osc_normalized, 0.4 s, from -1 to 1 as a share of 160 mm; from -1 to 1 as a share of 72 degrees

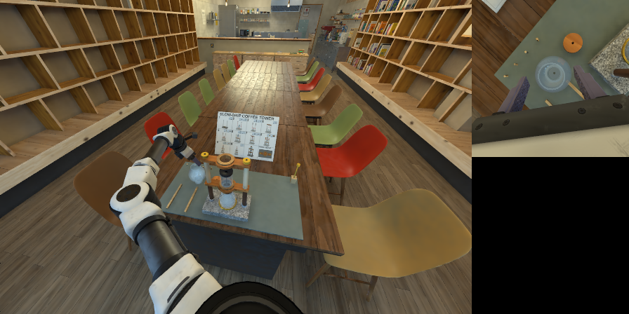R 862 352 905, 33 -24 -91, -59 -81 0, 76. Base. Head 10 40. Camera 254 15 1475, 76 14 -64, 18 -98 0

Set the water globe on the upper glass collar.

[0.007, 0.004, -0.031, -0.002, -0.005, 0.015, -0.38, 0.000, 0.000, 0.000, 0.000, 0.000]
